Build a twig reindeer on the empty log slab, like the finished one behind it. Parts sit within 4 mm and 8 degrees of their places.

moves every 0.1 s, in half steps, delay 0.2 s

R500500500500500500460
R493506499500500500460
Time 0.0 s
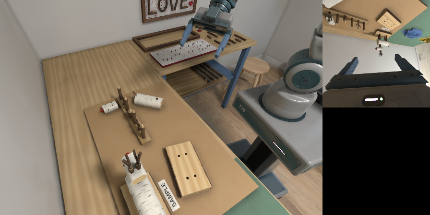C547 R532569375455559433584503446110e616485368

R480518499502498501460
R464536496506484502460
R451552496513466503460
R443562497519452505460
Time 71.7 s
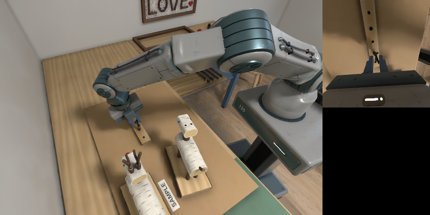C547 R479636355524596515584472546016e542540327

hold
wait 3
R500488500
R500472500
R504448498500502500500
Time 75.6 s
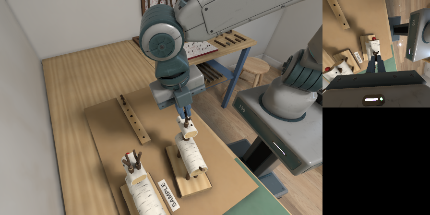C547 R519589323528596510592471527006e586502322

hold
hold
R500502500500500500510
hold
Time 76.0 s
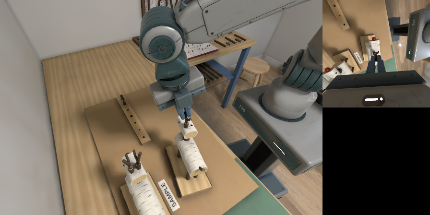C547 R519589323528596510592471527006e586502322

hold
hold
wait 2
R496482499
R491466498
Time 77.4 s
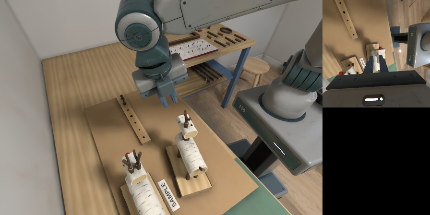C547 R504587335522594528591470530016e578508318

R433550569532482511500
R434552570531482513500
R434552570531480513500
R433554572528480513500
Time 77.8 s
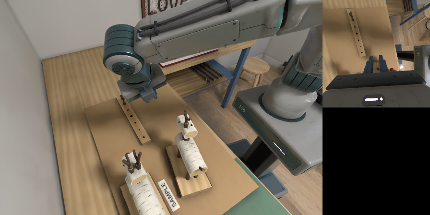C547 R492596348512587548589469534016e569518313

R430556572525482513500
R430556572521484512500
R431558570518484510500
R434560570514486509500
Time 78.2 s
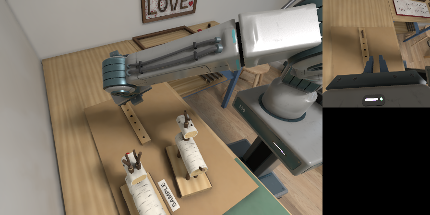C547 R478607363498577564587469539016e560530310

R437560570511488509500
R440560570506490508500
R445558563505492507500
R454554558502494504500
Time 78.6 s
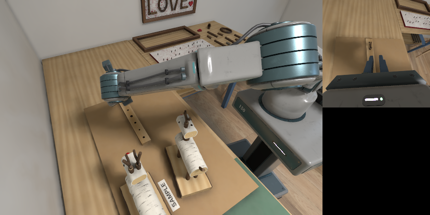C547 R465619377489571569585470544016e549542313

R470542543500496503500
R483528530
R494514513
R499506504
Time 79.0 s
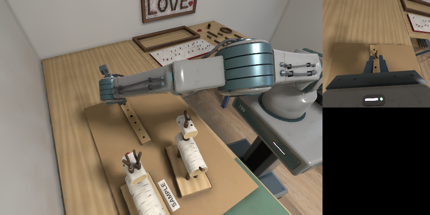C547 R458628386486571569584471546016e542550319

hold
R500500500
R499500502
R499508507
R500516516
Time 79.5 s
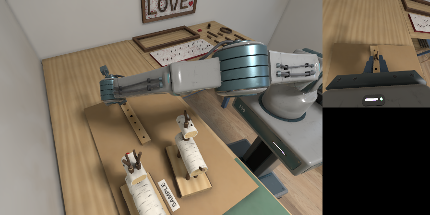C547 R458629387485571569584472547016e542550319

R496522523
R495524525
R496522520
R497516516
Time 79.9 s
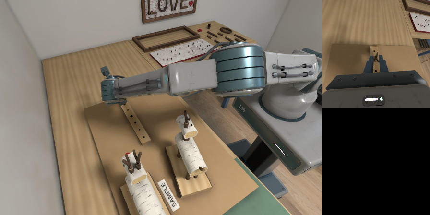C547 R457633390486571569584471547016e540553322

hold
hold
hold
hold
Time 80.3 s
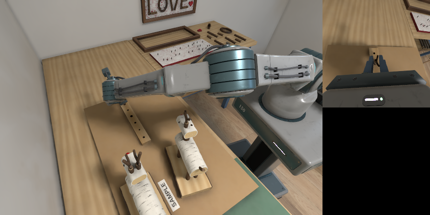C547 R457635393486571569584471547016e539554323

R500500500
R500500500500500500484
hold
hold
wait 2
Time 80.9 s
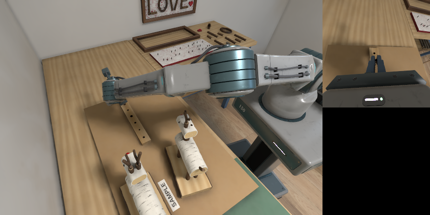C547 R457635393486571569584471547006e539554323

hold
R500488500
R502472501500498500500
R508448499502492501500
R517434496503482503500
R532426490505462504500
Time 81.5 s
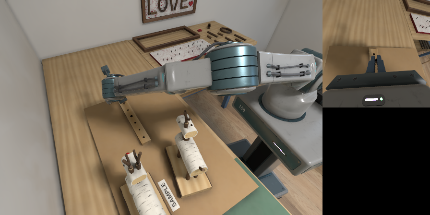C547 R458628393482570569582472550006e540550322

R548428486507442504500
R558436478508432506500
R560446472508432506500
R555454468505432507500
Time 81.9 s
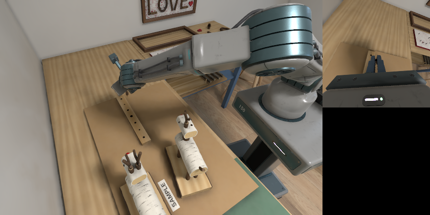C547 R466615390457566561561471574006e555529316

R555458465503432505500
R553462461501430506500
R553464458501430506500
R551464454499430504500
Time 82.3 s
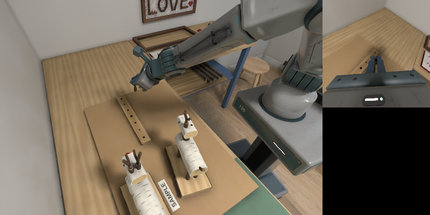C547 R477606383431563536521470593006e570511321

R552464453497430503500
R552464450497430503500
R553464448499428502500
R554466444500428500500e541466573
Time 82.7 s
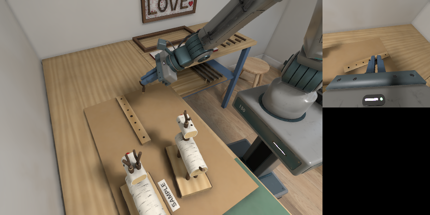C547 R488599373421561498475471592006e581496340

R554466444500430497500e535478555
R554468441501430496500e528484539
R554468441503430497500
R557468441504430498500
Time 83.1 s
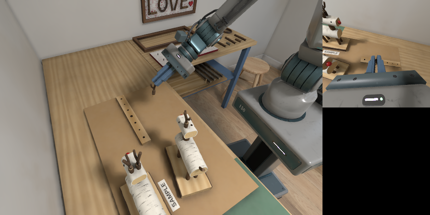C547 R500592361432562460433471569006e590490353

R558470436505430497500
R558470434507430495500
R556470429508430496500
R557470422511430499500
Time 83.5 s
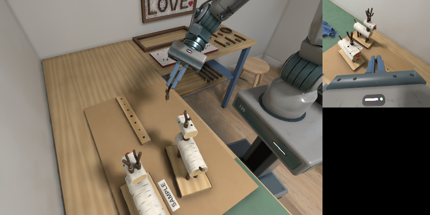C547 R513586347461565435408472527006e594488356

R556474417510434500500
R551484417510446500500
R538494425507460501500
R524504449504478501500
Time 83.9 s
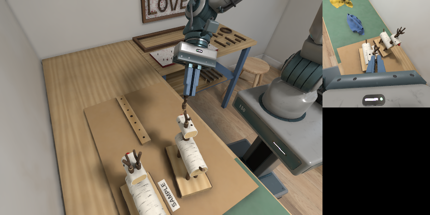C547 R525581331493570429406472482006e598487355

R512512473
R502512491
hold
hold
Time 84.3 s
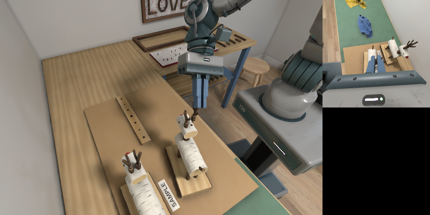C547 R528583324499571430408472472006e598487354

hold
R499502502499500502500
R499504502
R500506500499500502500
R500508500
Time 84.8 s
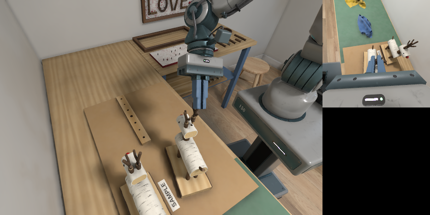C547 R528583324499571429408471473006e598488354

R500510500
R500510500
R500510500
R500512500
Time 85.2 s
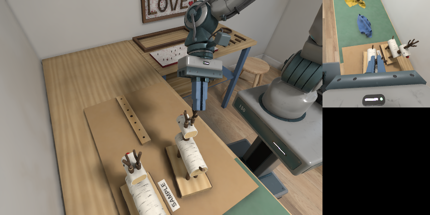C547 R528585324499571429408471473006e597488353

R500512500
R500512500
R501508498
hold
